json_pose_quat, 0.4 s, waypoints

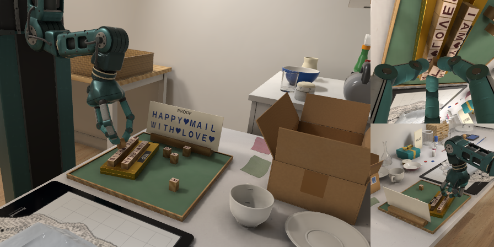R 324 14 75, 45 -1 -90, 88 17 44, 16, tips 0 -14 152, 15 9 154, -15 9 154. Base. Camera 923 -443 399, -60 72 -35, 75 65 8
{"arm": {"position": [0.324, 0.014, 0.075], "rotation": [0.177, 0.627, 0.745, 0.145], "gripper": 0.016, "thumb": [0.000, -0.014, 0.152], "index": [0.015, 0.009, 0.154], "middle": [-0.015, 0.009, 0.154]}, "base": [0.000, 0.000, 0.000]}

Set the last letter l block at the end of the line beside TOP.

{"arm": {"position": [0.326, 0.074, 0.074], "rotation": [0.087, 0.861, 0.484, 0.130], "gripper": 0.001, "thumb": [0.000, -0.014, 0.153], "index": [0.005, 0.003, 0.148], "middle": [-0.005, 0.003, 0.148]}}
